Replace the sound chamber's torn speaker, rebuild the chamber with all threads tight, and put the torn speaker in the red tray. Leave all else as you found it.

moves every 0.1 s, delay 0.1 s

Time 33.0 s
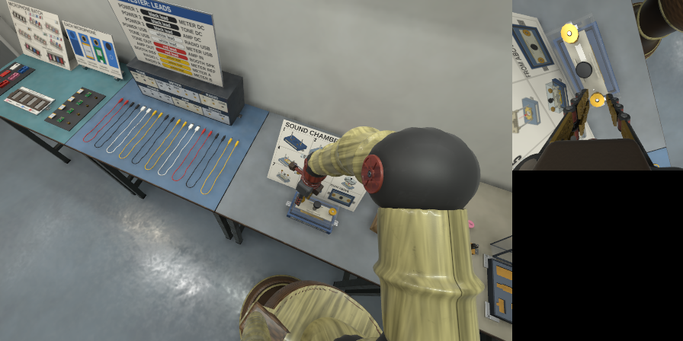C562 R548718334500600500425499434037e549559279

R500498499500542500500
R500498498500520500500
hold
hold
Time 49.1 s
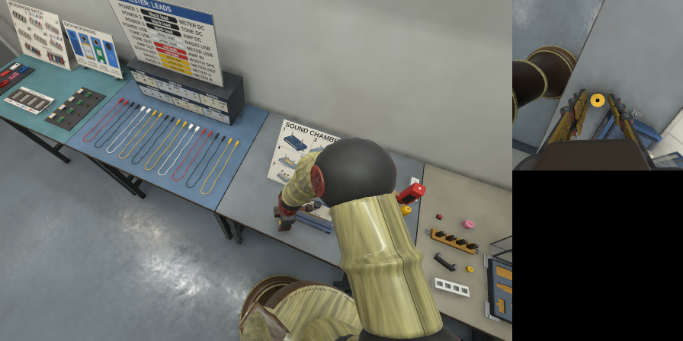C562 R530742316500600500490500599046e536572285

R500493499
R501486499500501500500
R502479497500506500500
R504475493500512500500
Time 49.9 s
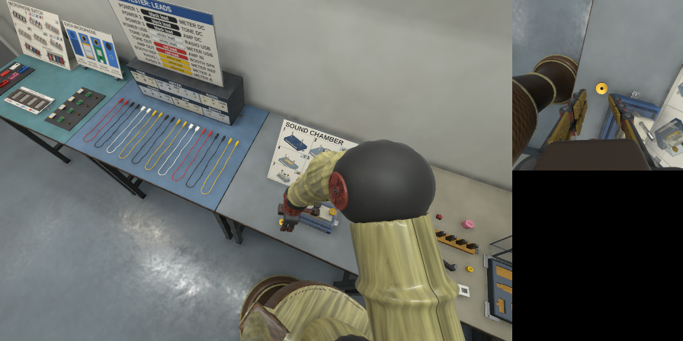C562 R534729313499600500514500599046e540562276

R521486479499528500500
R520488484500526499500
R521489490500526499500
R523487495499526500500
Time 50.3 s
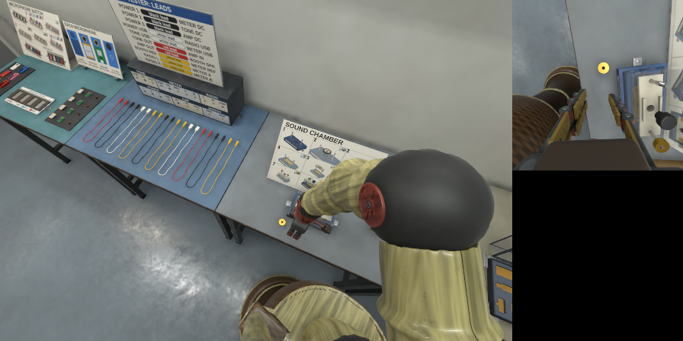C562 R542724305500600501553500585046e545556269

R525485499499528500500
R526484504500531500500
R528484509500534499500
R530482513499538499500
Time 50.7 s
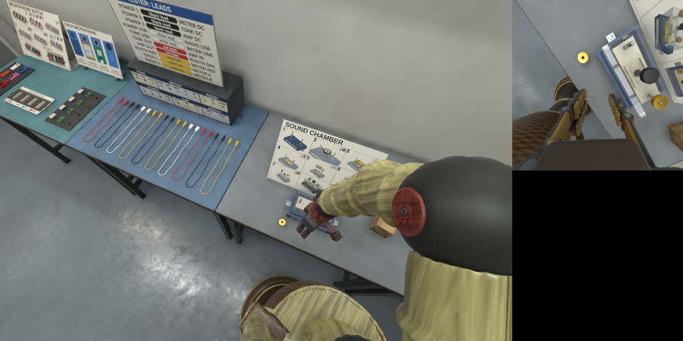C562 R553718305499600501584501555046e551552264

R533480518499542499500
R535480523500543499500
R533483522500538499500
R529488520500531499500
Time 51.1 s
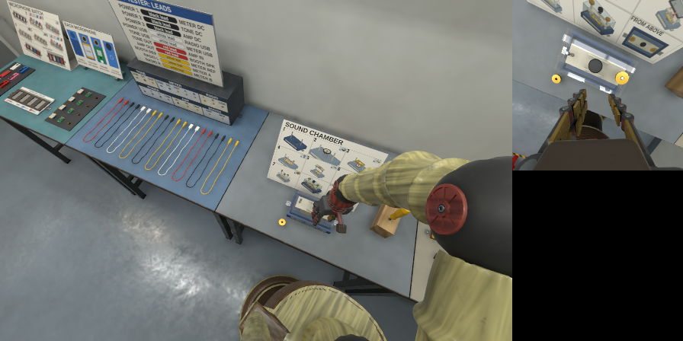C562 R567710313499600500600501496046e558549263

R523495516500523499500
R518502511500516500500
R511508506501512500500
R506511502501509499500
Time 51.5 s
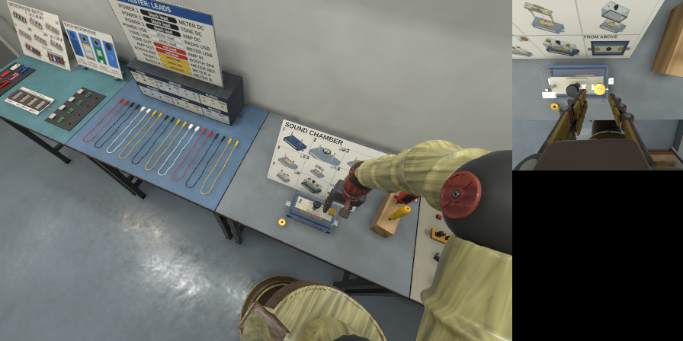C562 R577709320499600499592500460046e562551266

R502507499500505499500
R500501499
hold
hold
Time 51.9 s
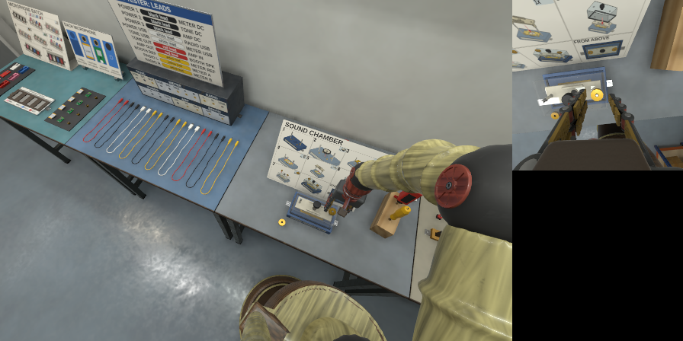C562 R578712321500600499588500452046e564553268

R500507499
R499516499
R499516499
R500510499
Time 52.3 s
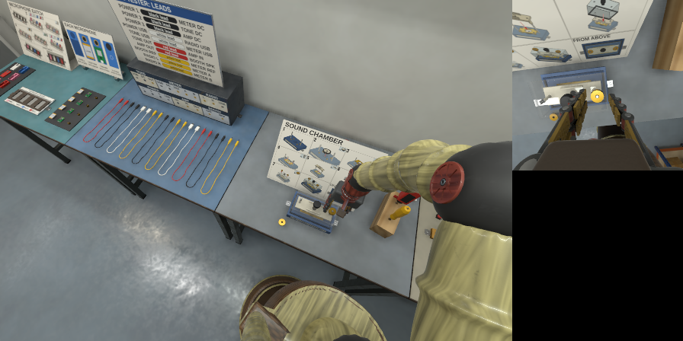C562 R578716321500600499588500452046e564555271

R500504498
hold
hold
hold
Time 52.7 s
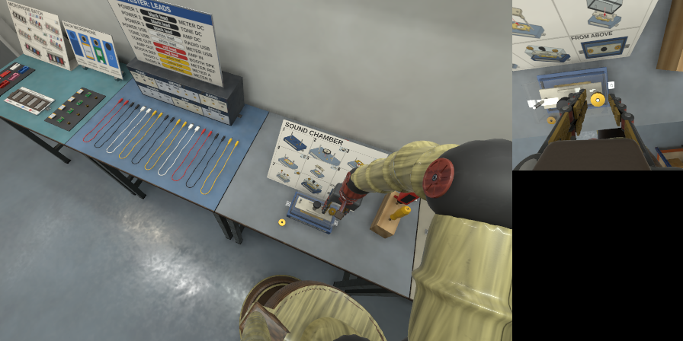C562 R578719321500600500588500452046e565557273

R501499499501500500471
hold
hold
hold
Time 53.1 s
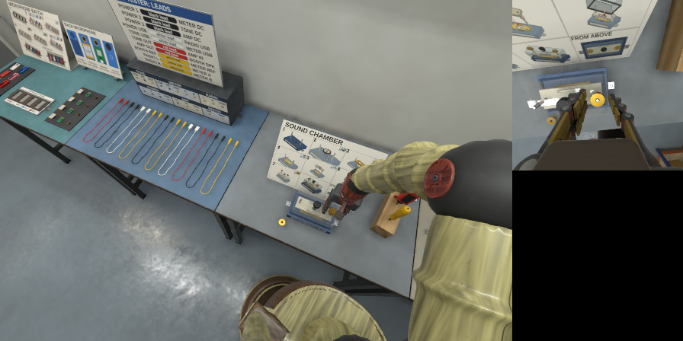C562 R578719321500600500588500452045e565557273

hold
hold
R499498499
hold
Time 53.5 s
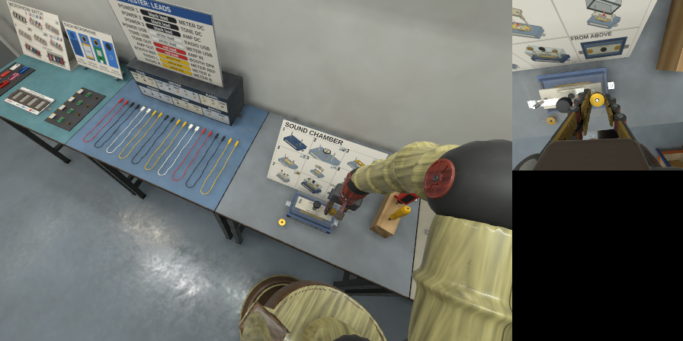C562 R578719321500600500588500452027e565557273

R499498499500496500500
R499498499500478500500
R499498499500459500500
R499498499500450500500
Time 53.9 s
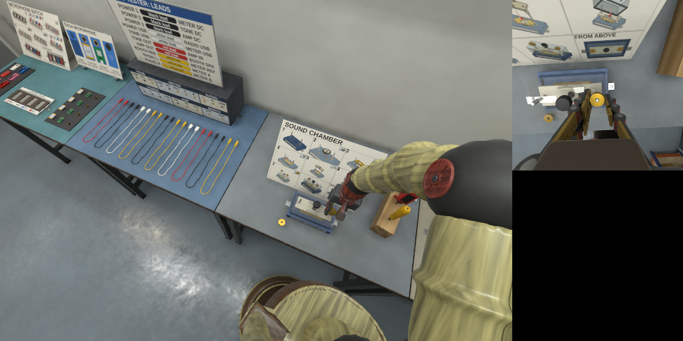C562 R578719321500600500594500465027e564557273

R499498499500448500500
R499498499500448500500
R499498499500448500500
R499498498500447500500
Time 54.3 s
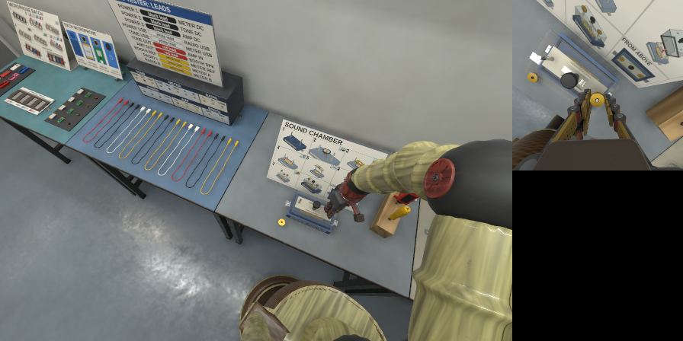C562 R578719321500600500592500539027e564557273

R499498498500447500500
R499498498500448500500
R499498498500448500500
R499498498500447500500
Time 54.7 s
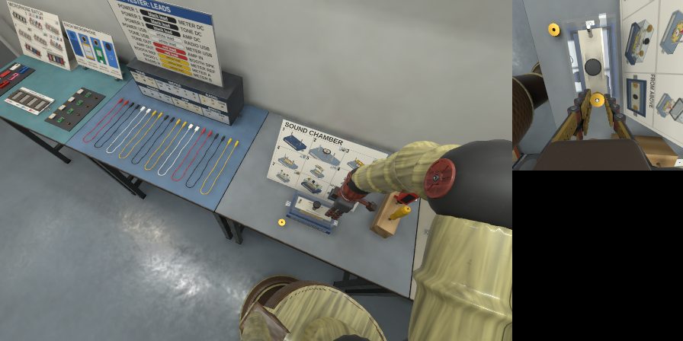C562 R578719321499600500529500596027e565557272

R499498498500447500500
R499498497500448500500
R499498497500448500500
R500498497500448500500
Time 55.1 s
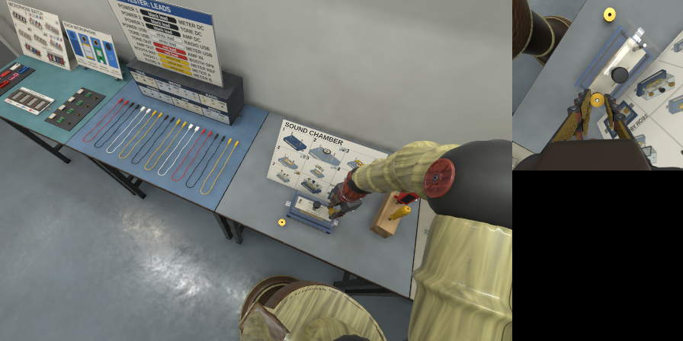C562 R578719321499600500462500592027e565557272

R500498497500451499500
R500498497500469499500
R500498497500489500500
hold
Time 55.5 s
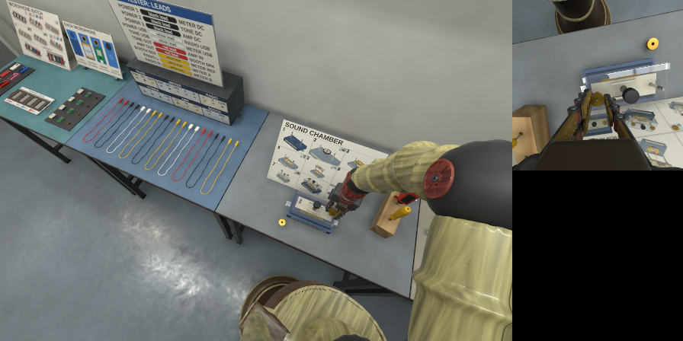C562 R578719321500600500414500551027e565557272

hold
R500498497499500500510
hold
hold
hold
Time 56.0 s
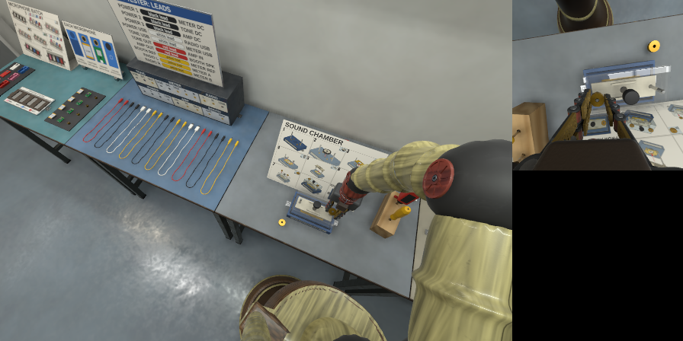C562 R578719321500600500413500549027e565557272

hold
R500498498500500500500
hold
hold
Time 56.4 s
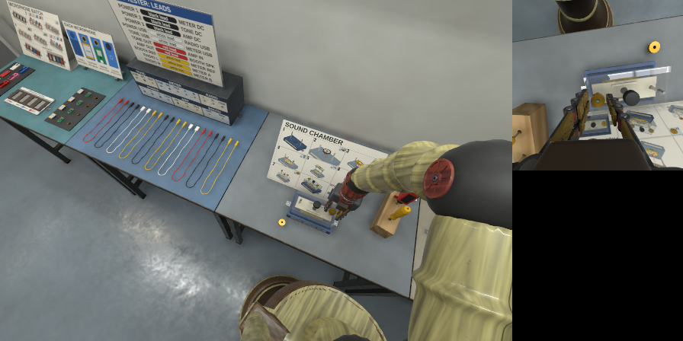C562 R578719321500600499413500549037e565557273

R501498499500503500500
R501498499500523500500
R500498498500544500500
R500498498500553500500
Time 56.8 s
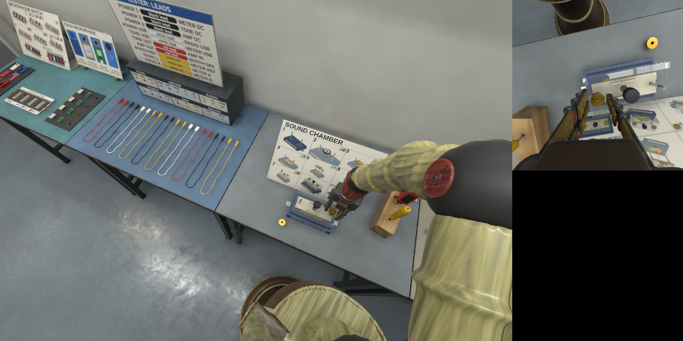C562 R578719321500600499421500561037e565557273

R500498499500554500500
R500499499500555500500
R500499499500555500500
R500499498500554500500
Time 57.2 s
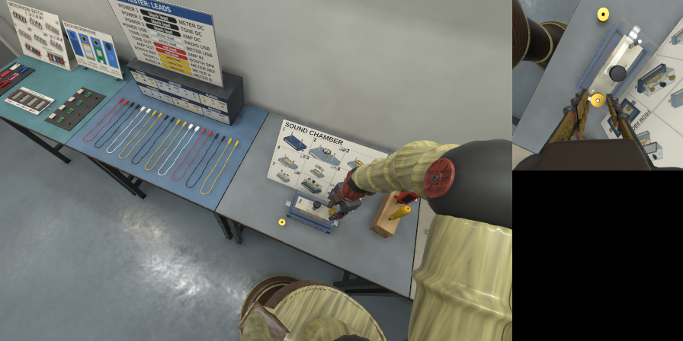C562 R578719321499600499490501600037e565557273

R500498498500554500500
R500498499500555499500
R501498499500555499500
R500499499501555500500
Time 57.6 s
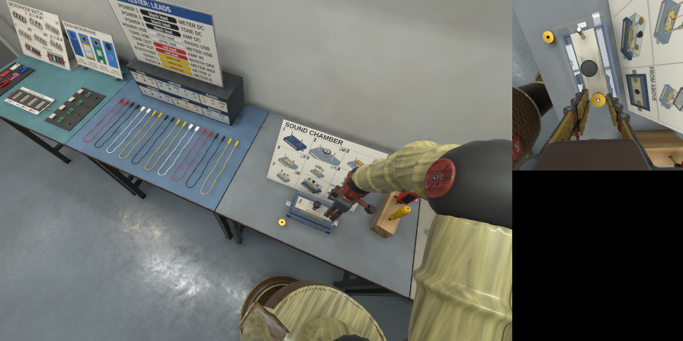C562 R578719321500600499567501575037e565557273

R500499498501555500500
R500498498500554500500
R500498499500554500500
R500498499500555500500
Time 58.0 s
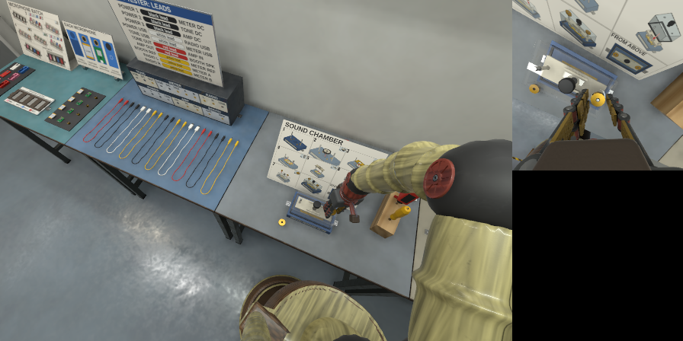C562 R578719321500600500600500501037e565557273

R500499499500555500500
R501498499501555500500
R501498498501555500500
R500498498500554500500
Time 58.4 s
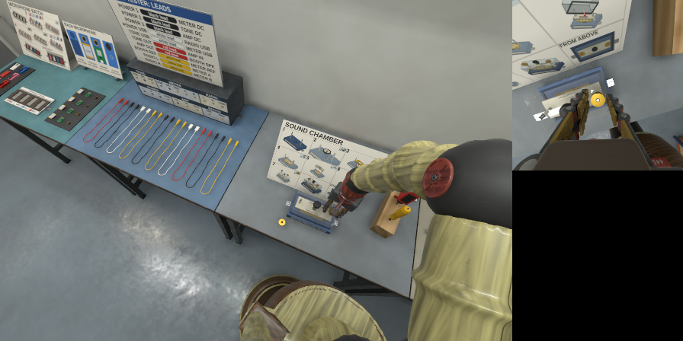C562 R578719321501600500568500427037e565557273

R500499498500554500500
R500499499501555500500
R500498499501555500500
R500498499500554500500
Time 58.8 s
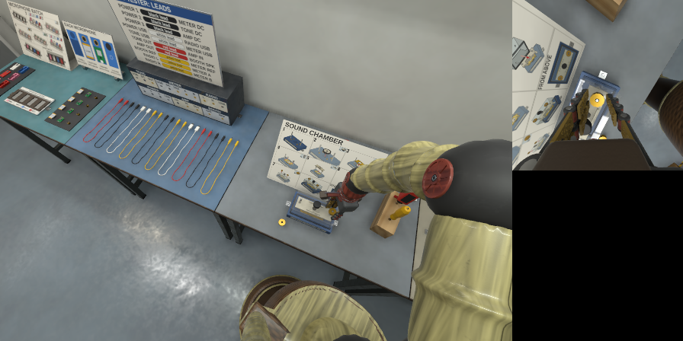C562 R578719321501600500493500400037e565557273

R500498499500554500500
R500498499501555500500
R500498499501555500500
R500498498500555500500
